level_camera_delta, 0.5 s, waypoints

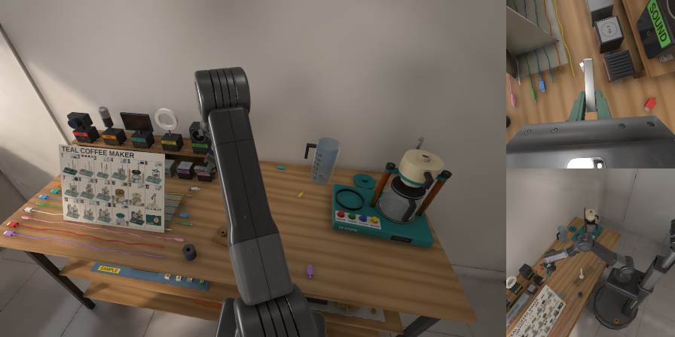R -179 647 767, -41 91 10, 34 5 94, 17. Base. Camera 780, 0 64 77, 100 0 0

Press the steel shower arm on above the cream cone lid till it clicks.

R691435465498543490483 B500500500
